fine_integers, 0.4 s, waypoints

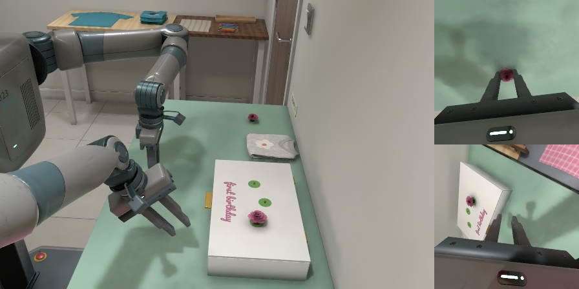R 546 -202 110, 47 25 -85, -81 -27 -53, 29. L 429 116 21, -1 1 -100, 1 -100 -1, 35. Base. Camera 639 -818 723, -2 84 -54, 100 4 4
54617,-20163,10996,-21475,15015,-3372,2875,42931,11592,2121,-31318,-119,114,3489,0,0,0

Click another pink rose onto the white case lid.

54604,-20170,11012,-21476,15015,-3375,2875,44638,10747,7309,-31452,13,-19,3259,-10,-13,3
